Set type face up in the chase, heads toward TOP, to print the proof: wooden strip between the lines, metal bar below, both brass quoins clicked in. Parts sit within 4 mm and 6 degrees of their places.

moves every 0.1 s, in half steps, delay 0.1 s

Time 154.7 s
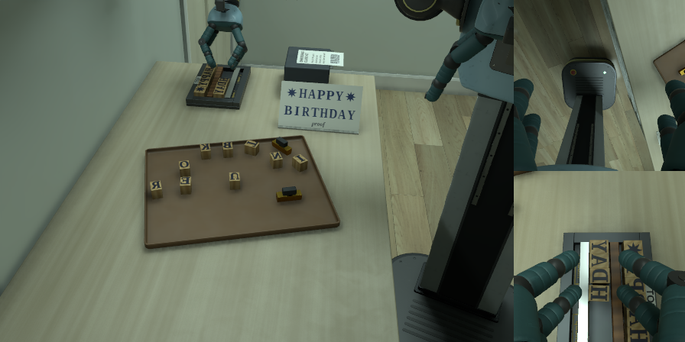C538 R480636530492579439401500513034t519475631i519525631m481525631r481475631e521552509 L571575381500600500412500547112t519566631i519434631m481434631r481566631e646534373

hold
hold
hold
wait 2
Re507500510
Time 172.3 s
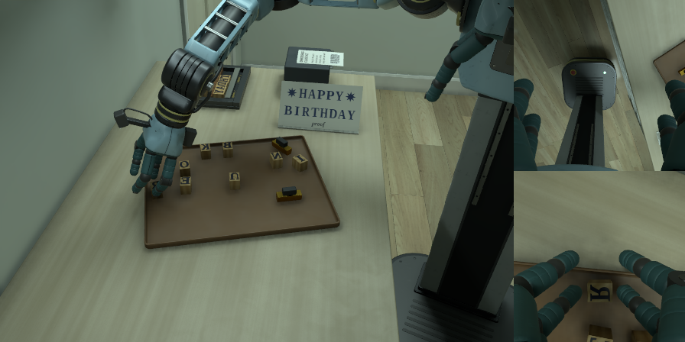C538 R450647429459591489474499596034t519475631i519525631m481525631r481475631e511577498 L571576381500600500412500547112t519566631i519434631m481434631r481566631e646534373

R501504501
hold
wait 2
Rt500505500i500495500m500495500r500505500
hold
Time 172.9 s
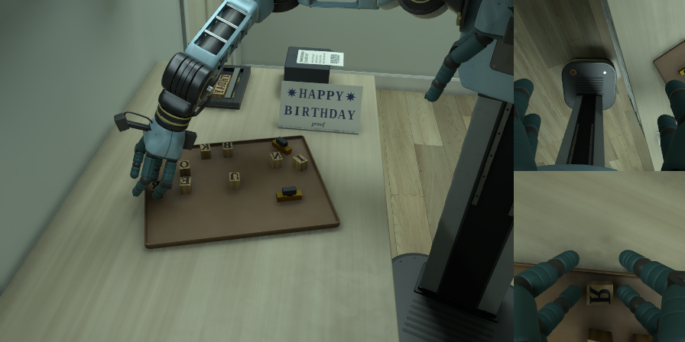C538 R450648429459591489474499596034t519475631i519525631m481525631r481475631e511578498 L571576381500600500412500547112t519566631i519434631m481434631r481566631e646534373

R504498502t500505500i500495500m500495500r500505500
Ri500496499m500497499r500503499
Rt500506498i500489497m500490497r500510497
Rt500511496i500483493m500482493r500518493
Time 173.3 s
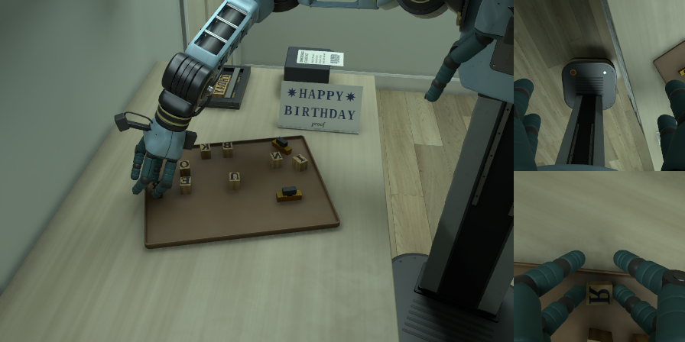C538 R450648429459591489474499596022t519481631i519519631m481520631r481480631e511578498 L571576381500600500412500547112t519566631i519434631m481434631r481566631e646534373

R503492500t500512495i500481492m500479492r500521492
R503480500t500506497i500490495m500482493r500518493
R503460500t500492504i500513505m500500501r500500501
R501440501
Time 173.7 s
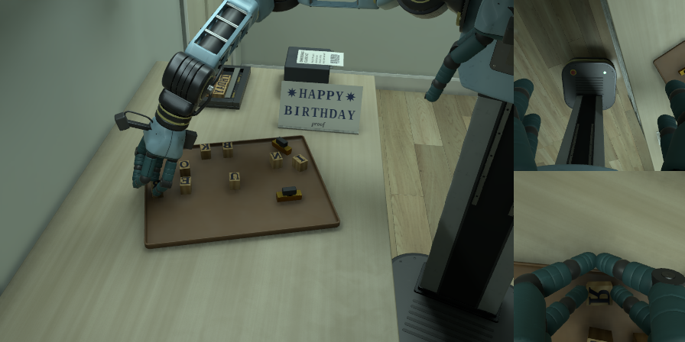C538 R450647429459591489474499596000t519491627i519504625m481518630r481481630e511577498 L571576381500600500412500547112t519566631i519434631m481434631r481566631e646534373

R505428511500514500500r500501501
R509426530500536500500
R514438553500562500500t500499500i500502501m500498500r500503500
R519452573500584500500
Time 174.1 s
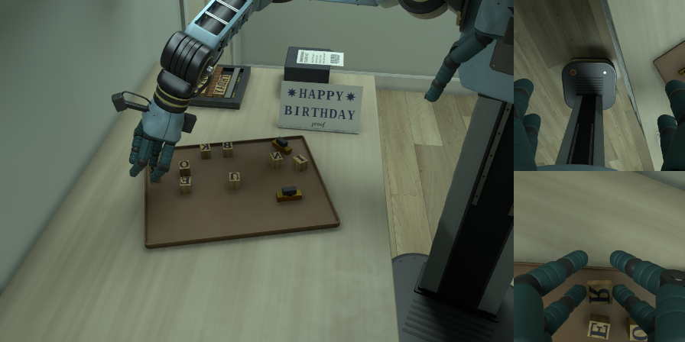C538 R450638430459591492480500598019t519482631i519518631m481520632r481480632e512573500 L571576381500600500412500547112t519566631i519434631m481434631r481566631e646534373

R523468586500598500500m500497500r500503499e505484514
R526480591500606500500m500497499r500504499
R527488593500608500500m500496499r500504498
R528494594500610500500
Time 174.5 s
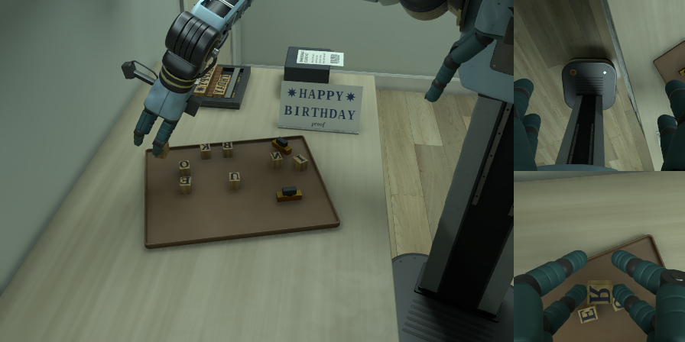C538 R453631443460591511528500596020t519482631i519518631m481520632r481481632e513569502 L571576381500600500412500547112t519566631i519434631m481434631r481566631e646534373

R530496593501610501500
R533498593503612500500m500496498
R534498592503612500500m500495498r500504499
R533498590501612499500
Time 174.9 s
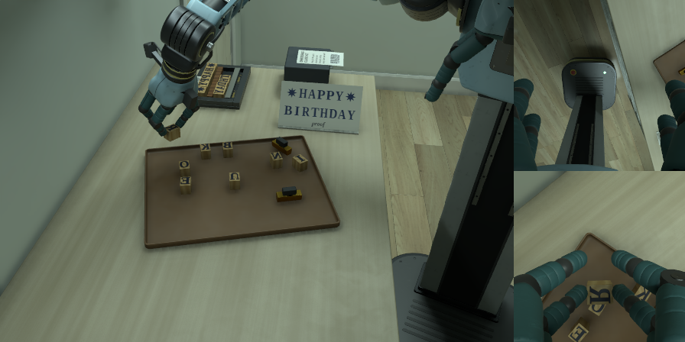C538 R457631458473591532577501564020t519482631i519518631m481520632r481481631e514567504 L571576381500600500412500547112t519566631i519434631m481434631r481566631e646534373

R534498589501612499500
R534498586501610499500r500505499
R534498586501610499500m500495498
R534498583501610499500r500505498
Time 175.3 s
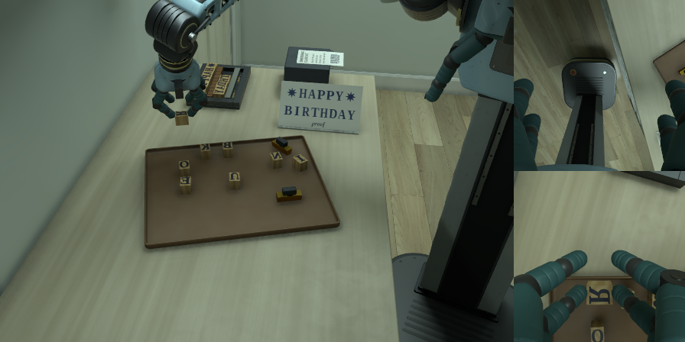C538 R463631472496591542600500509020t519482631i519518631m481519631r481481631e515564505 L571576381500600500412500547112t519566631i519434631m481434631r481566631e646534373

R533496582500610500500m500494498r500506498
R533496579500610500500
R532496577501610501500
R530496576500610500500m500494499
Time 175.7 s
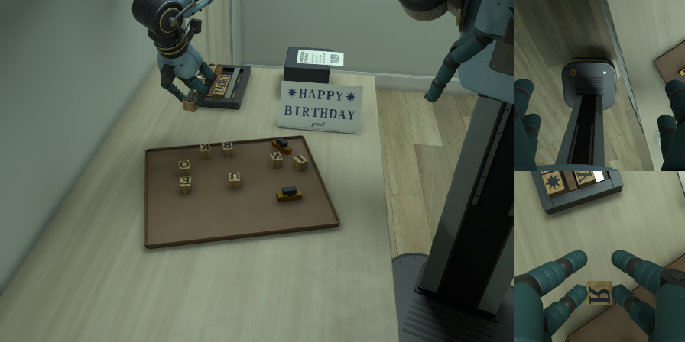C538 R468631485521591536587500450020t519482631i519518631m481519631r481481631e517560508 L571576381500600500412500547112t519566631i519434631m481434631r481566631e646534373

R529496577501610499500r500506498
R527496576500608500500e520486525
R526498574500608500500r500507498
R526498574500608500500m500493498
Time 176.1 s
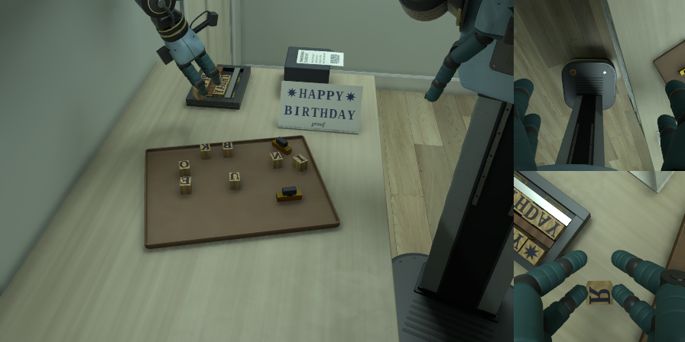C538 R473631497538591518543500410020t519482631i519518631m481519631r481481631e521555511 L571576381500600500412500547112t519566631i519434631m481434631r481566631e646534373

R523496574500610500500
R522496576500610500500
R519496576500608500500
R519498576500608500500m500492498
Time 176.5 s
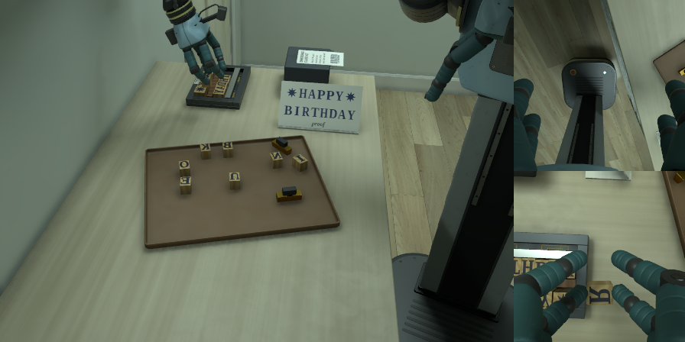C538 R477631508542591493484500401020t519482631i519518631m481519631r481481631e526552516 L571576381500600500412500547112t519566631i519434631m481434631r481566631e646535373

R519498576500608500500r500507498e539490535
R517496577500608500500e544492538
R516498578500608500500
R515504580500608500500r500508498
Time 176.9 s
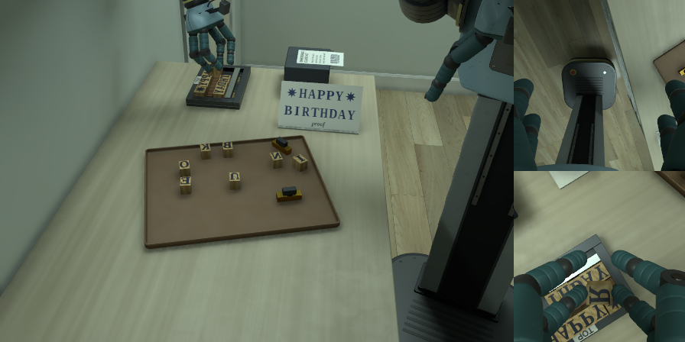C538 R479631519530591471431500428020t519482631i519518631m481519631r481481631e532550521 L571575381500600500412500547112t519566631i519434631m481434631r481566631e646535373

R515512580500608500500m500492497
R513522581500608500500
R513534573500596500500
R511544556500572500500m500492497e526514522
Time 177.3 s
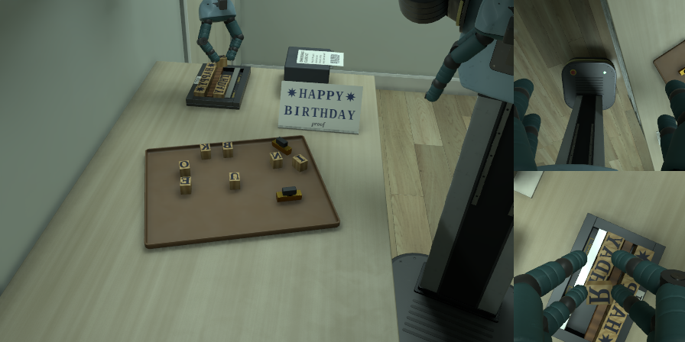C538 R480633531509590458402500479020t519482631i519518631m481519631r481481631e539549526 L571576381500600500412500547112t519566631i519434631m481434631r481566631e646535373

R507540537501546501500r500509498e516518517
hold
R504512507m500491498
hold
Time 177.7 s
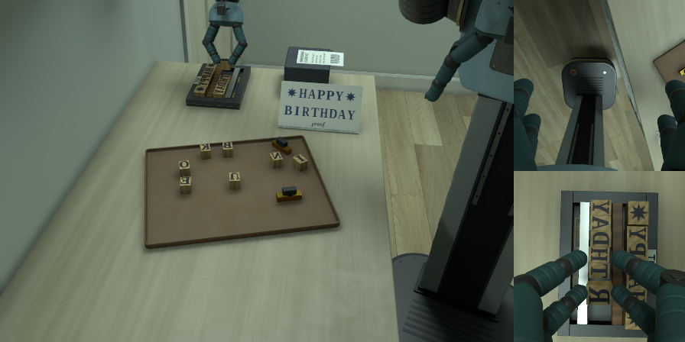C538 R481639538495590458401500512020t519482631i519518631m481519631r481481632e543551530 L571576382500600500412500547112t519566631i519434631m481434631r481566631e646535373

hold
hold
Rm500491497r500510497
R501500501500502500500
R501500501500504500500
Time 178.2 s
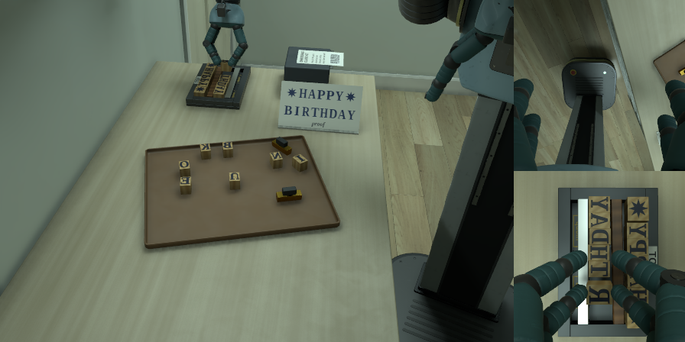C538 R481640538494591458401500513020t519482631i519518631m481519631r481481632e543551530 L571576381500600500412500547112t519566631i519434631m481434631r481566631e646535373

R501508501r500510496
R501518501
R503526500
R501530499
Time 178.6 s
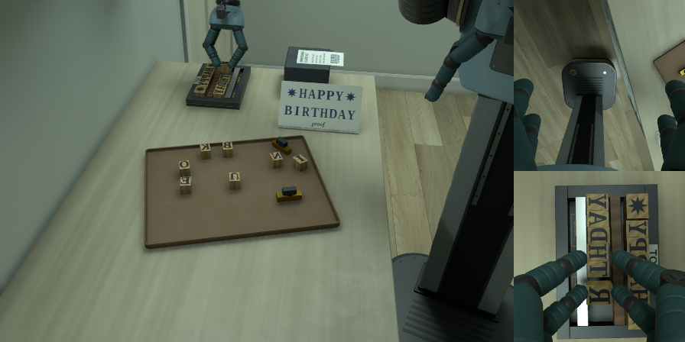C538 R481642539494591458401500514020t519482631i519518631m481519631r481481631e542552530 L571576381500600500412500547112t519566631i519434631m481434631r481566631e646535373

R502526496
R502518496r500510497
R504510496
Rm500490496
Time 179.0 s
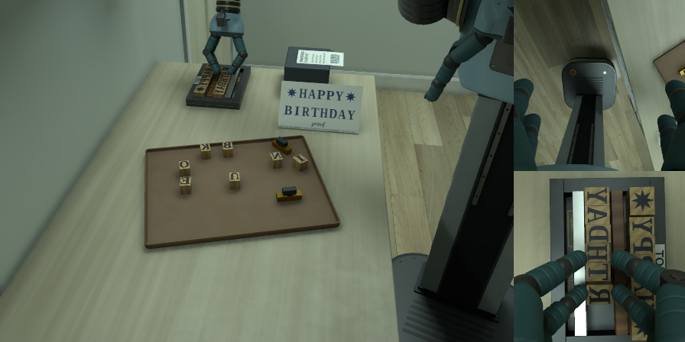C538 R481645538494591458401500514020t519482631i519518631m481519631r481481631e541554530 L571576382500600500412500547112t519566631i519434631m481434631r481566631e646535373

hold
hold
hold
Rt500493500i500507500m500497497r500503497
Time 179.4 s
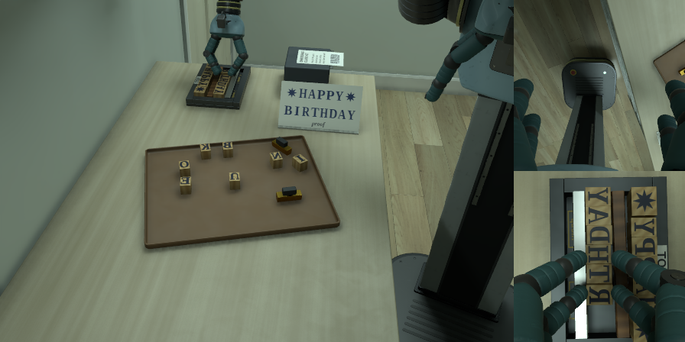C538 R481646538494591458401500514020t519482631i519518631m481519631r481481631e541554530 L571576381500600500412500547112t519566631i519434631m481434631r481566631e646535373

Rm500499498r500502498
Rm500500498r500501498
Rm500500499r500500499
Rm500501500r500499499
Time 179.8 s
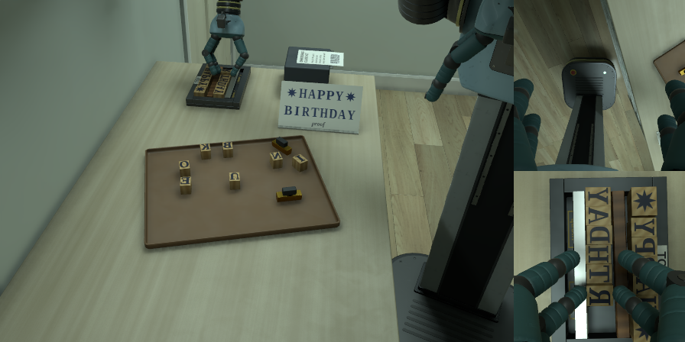C538 R481646538494591458401500514033t519475631i519525631m481520629r481480630e541554530 L571576381500600500412500547112t519566631i519434631m481434631r481566631e646535373

Rm500501500r500498500
Rm500502501r500498500
Rm500503501r500497501
R501492501m500504502r500496502
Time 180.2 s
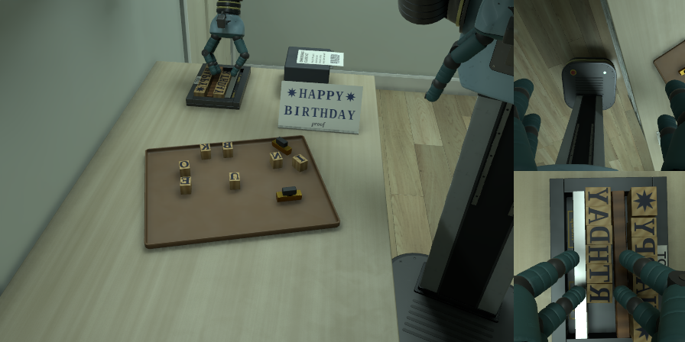C538 R481646538494591458401500514034t519475631i519525631m481522630r481479629e541554530 L571576381500600500412500547112t519566631i519434631m481434631r481566631e646535373

R503482500m500503501
R503468500r500498501
R503456500
R510442488500490500500
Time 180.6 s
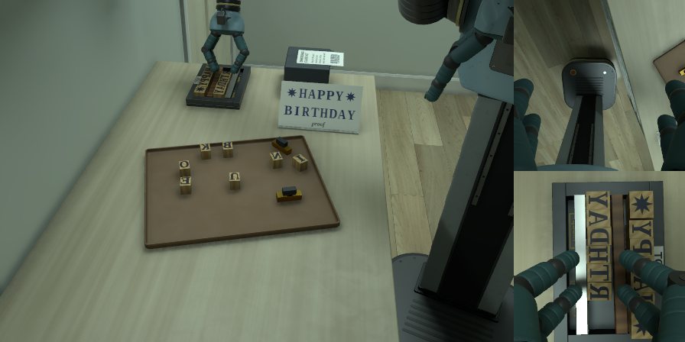C538 R481643538494591458401500514034t519475631i519525631m481525631r481475631e542553530 L571576382500600500412500547112t519566631i519434631m481434631r481566631e646535373

R521428464500474500500
R538426429500448500500e526442487
R555432396499424499500
R569448372499406499500
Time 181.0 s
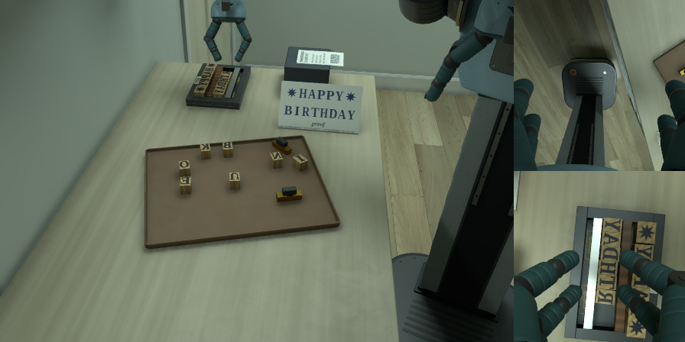C538 R484633531500591458400500498034t519475631i519525631m481525631r481475631e545545528 L571575382500600500412500547112t519566631i519434631m481434631r481566631e646535373

R578462361499396499500
R579474357499390499500e509458475
R579482357499388499500e502468476
R579490359499388499500e491476476
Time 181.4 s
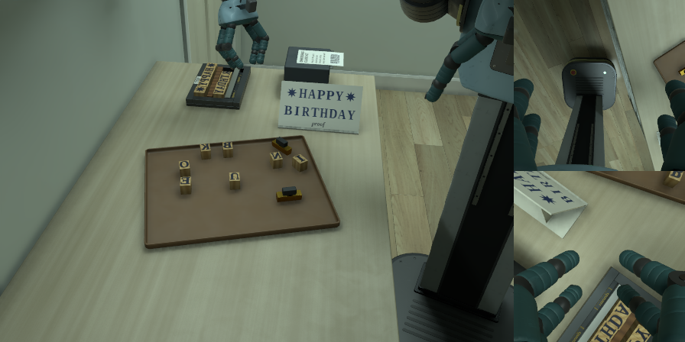C538 R498626507525591467420500440034t519475631i519525631m481525631r481475631e548534523 L571576381500600500412500547112t519566631i519434631m481434631r481566631e646535373

R579494359499390499500e480484475
R578500361499390499500e467492474
R575506361499390499500e454502472
R575512361499388499500e439514467
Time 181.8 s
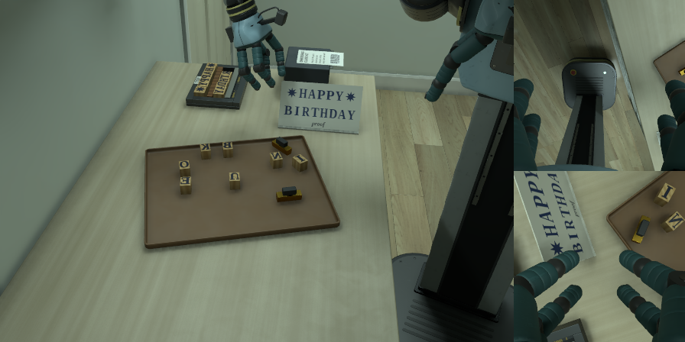C538 R510626485540591488469501405034t519475631i519525631m481525631r481475631e545532519 L571576381500600500412500547112t519566631i519434631m481434631r481566631e646534373

R573518362497390497500e422530461
R572532364497390497500e402550452
R568554365496394498500e382582441
R559568384497410500500
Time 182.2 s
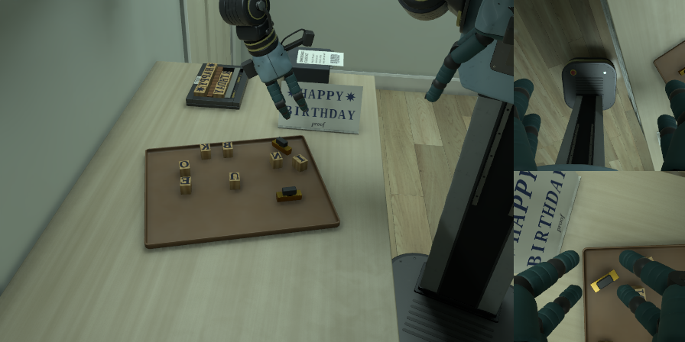C538 R519629467542590511521502402034t519475631i519525631m481525631r481475631e535535514 L571576381500600500412500547112t519566631i519434631m481434631r481566631e646535373

R542572416494436500500
R527560450494464500500
R515538475496482501500
hold
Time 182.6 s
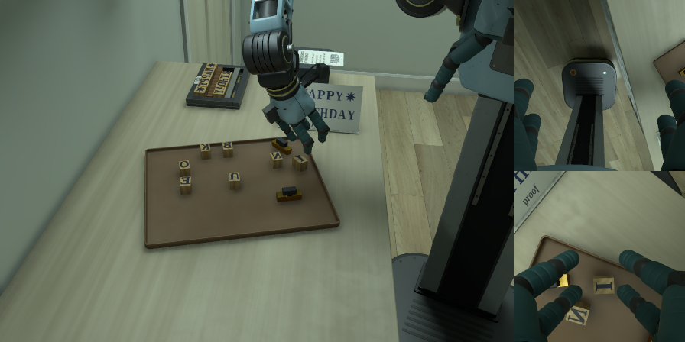C538 R525641454536590523554500416034t519475631i519525631m481525631r481475631e519550505 L571576381500600500412500547112t519566631i519434631m481434631r481566631e646534373

hold
hold
hold
hold
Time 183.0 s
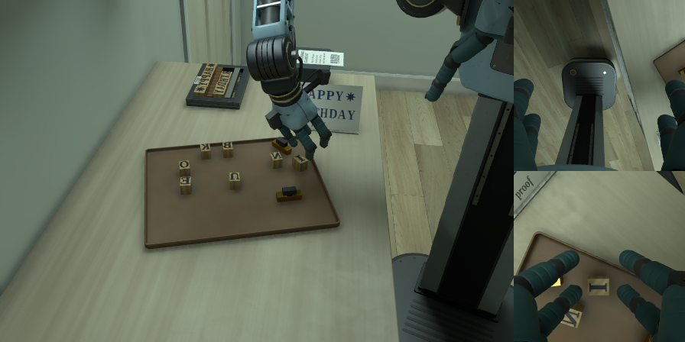C538 R526641453535591523555500417034t519475631i519525631m481525631r481475631e518551505 L571576381500600500412500547112t519566631i519434631m481434631r481566631e646534373

hold
R503506503
R503514506
R503524506
R501530504
R501528501
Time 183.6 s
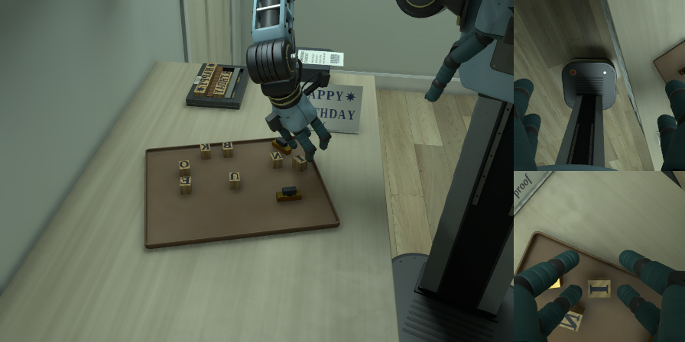C538 R526643454535591523555500417034t519475631i519525631m481525631r481475631e518552504 L571576381500600500412500547112t519566631i519434631m481434631r481566631e646534373

R501522501500502500500
hold
hold
hold
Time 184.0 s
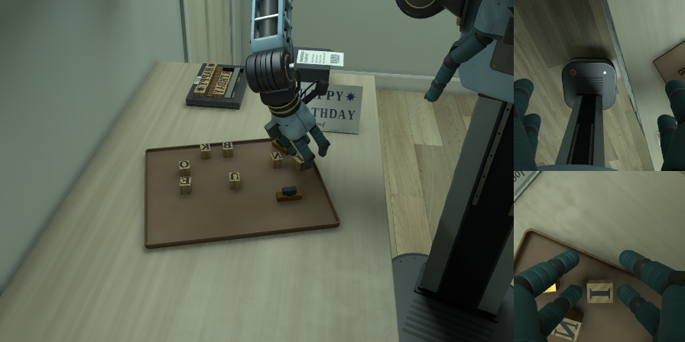C538 R525648454536591523555500416034t519475631i519525631m481525631r481475631e516555504 L571576381500600500412500547112t519566631i519434631m481434631r481566631e646534373

hold
Rt500505500i500495500m500495500r500505500
hold
Rt500505500i500495500m500495500r500505500
Ri500497499r500503499
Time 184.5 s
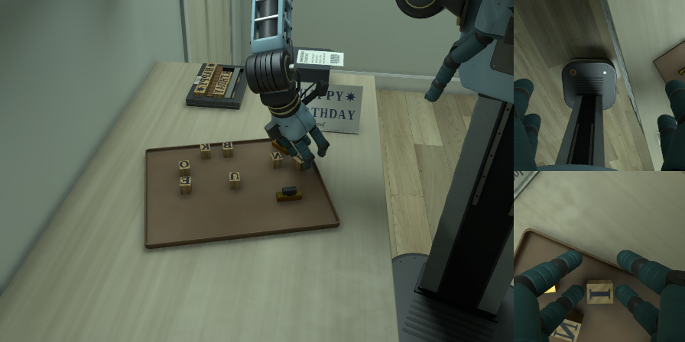C538 R525648454536591523554500416028t519478631i519522631m481522631r481478631e516555504 L571576381500600500412500547112t519566631i519434631m481434631r481566631e646534373

Rt500507498i500490497m500490497r500510497
Rt500511496i500483494m500483494r500518494
Rt500511495i500482493m500480492r500520492
R503488500t500496502i500506503m500499501r500500501
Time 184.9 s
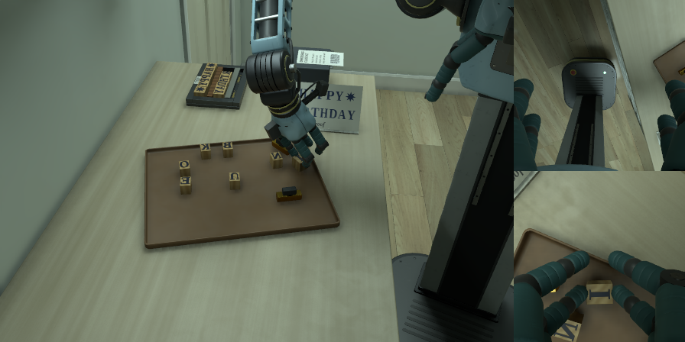C538 R525648454536591523554500416010t519486629i519513629m481519631r481482631e516555504 L571576381500600500412500547112t519566631i519434631m481434631r481566631e646534373

R503474500i500512505
R503450500t500492503
R501432504500502500500
R492416527500518500500m500497499r500502499
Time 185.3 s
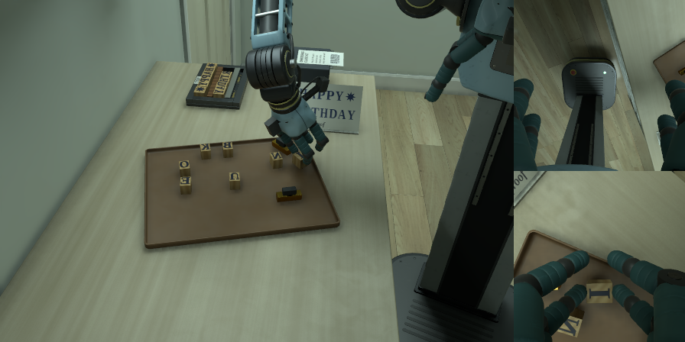C538 R525644454536591523554500416017t519483631i519516631m481520632r481480632e517552504 L571576381500600500412500547112t519566631i519434631m481434631r481566631e646534373

R480410555500538500500r500503499
R465420591500564500500
R453434619500586500500m500497499r500504499e610422556
R442452637500602500500e607444556
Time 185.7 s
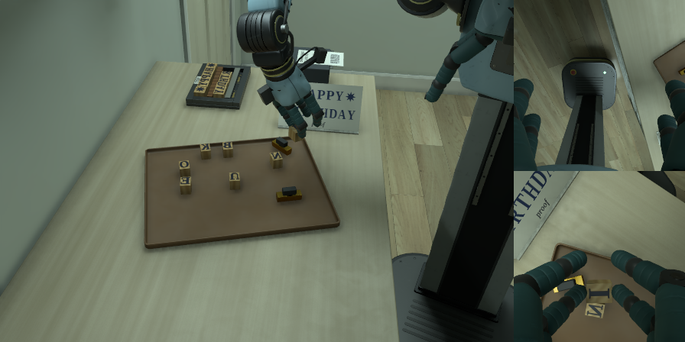C538 R523631460539591517540500408020t519482631i519518631m481519632r481480632e528539510 L571576381500600500412500547112t519566631i519434631m481434631r481566631e646534373

R438466647500608500500m500496499e595464548
R436478651500610500500r500504499e575480539
R435486652503610500500m500496498r500505498e556494533
R433492654503610500500
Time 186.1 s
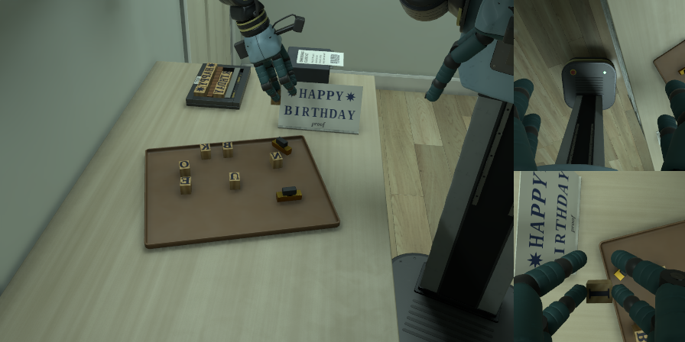C538 R513625482542590493484499401020t519482631i519518631m481519632r481480632e544532518 L571576382500600500412500547112t519566631i519434631m481434631r481566631e646535373

R432498655503610500500
R429504658503610500500r500505499
R429508658503610500500m500495499e498536527
R427514659503610500500e491546528
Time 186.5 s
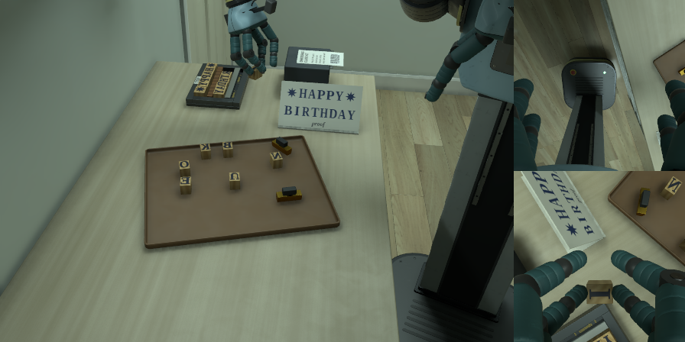C538 R501625505531590470431500428020t519482631i519518631m481520631r481481631e549533523 L571576381500600500412500547112t519566631i519434631m481434631r481566631e646535373

R427522659504610502500e484556529
R429542655504606502500m500494498r500506498
R435560644504598502500
R451568609503574500500
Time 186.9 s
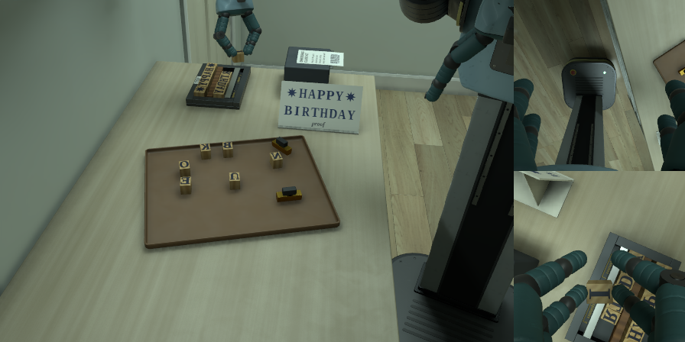C538 R489628529509590457402500480020t519482631i519518631m481519631r481481631e547541528 L571576382500600500412500547112t519566631i519434631m481434631r481566631e646535373

R470566570503548500500
R485546536m500494499
Rm500493499
R498510504504504502500r500506498
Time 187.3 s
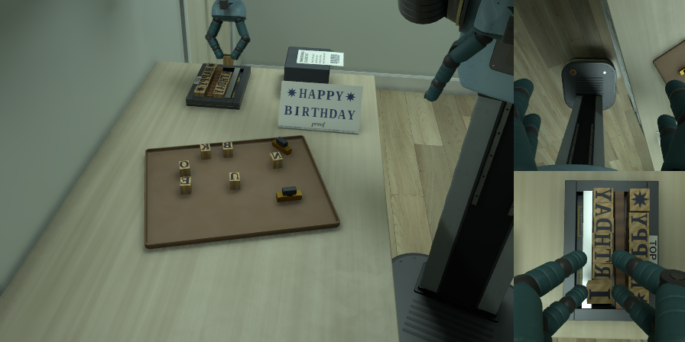C538 R482638543495590457401501513020t519482631i519518631m481519631r481481631e543552530 L571575382500600500412500547112t519566631i519434631m481434631r481566631e646535373

hold
Rm500493498r500507498
hold
R501500501500500500500
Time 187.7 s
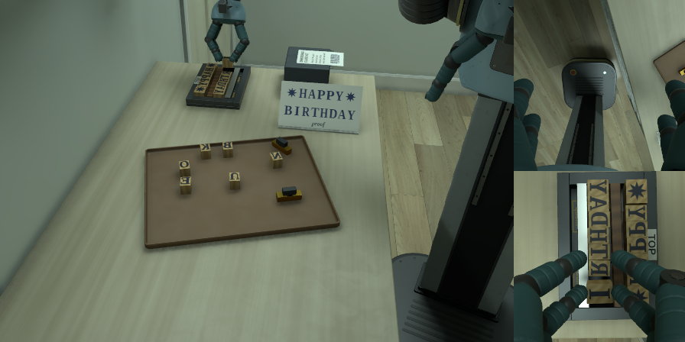C538 R482639544494591458401500514020t519482631i519518631m481519632r481481631e542553530 L571576381500600500412500547112t519566631i519434631m481434631r481566631e646535373

Rm500492497
R501504501500502500500
R501514501
R503524500r500508498
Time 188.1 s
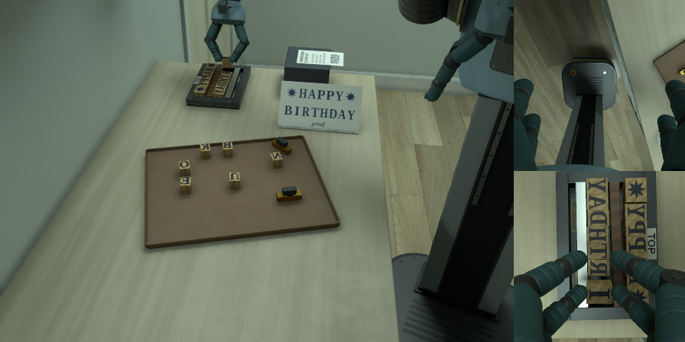C538 R482640544494591458401500515020t519482631i519518631m481519631r481481631e542553530 L571576381500600500412500547112t519566631i519434631m481434631r481566631e646535373

R501528499
R503528497
R502522496
R503514494r500509498
